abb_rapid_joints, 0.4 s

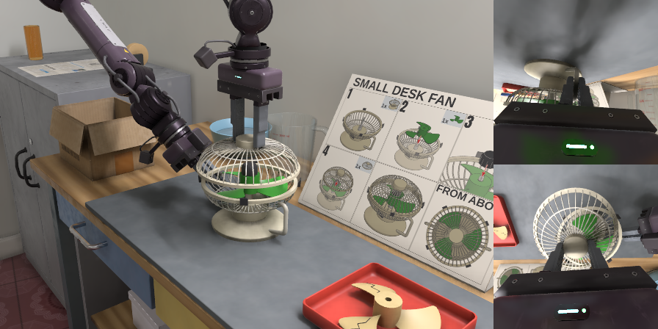R joints 104 19 -113 88 -72 14 142, 511 -70 208, 0 0 -100, -29 96 0, 42. L joints 76 45 -122 102 -2 -18 83, 514 72 62, 50 -50 -71, 70 71 -1, 8. Torso joints 767. Base. Camera 141 -818 483, 41 84 -36, 90 -44 0
T_ROB_R: MoveAbsJ [104.2,18.5,-112.9,87.8,-72.2,14.1,141.9], vmax, fine, tool0;
T_ROB_R: g_MoveTo 41.5;
T_ROB_L: MoveAbsJ [75.9,45.0,-122.4,101.7,-2.2,-18.0,83.3], vmax, fine, tool0;
T_ROB_L: g_MoveTo 7.6;
Set_torso [767.4];
Set_base [0.0,0.0,0.0];

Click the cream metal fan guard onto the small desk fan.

T_ROB_R: MoveAbsJ [102.4,9.1,-112.5,76.4,-72.4,16.4,140.5], vmax, fine, tool0;
T_ROB_R: g_MoveTo 31.7;
T_ROB_L: MoveAbsJ [75.8,44.9,-122.5,102.0,-1.8,-18.8,82.7], vmax, fine, tool0;
T_ROB_L: g_MoveTo 0.4;
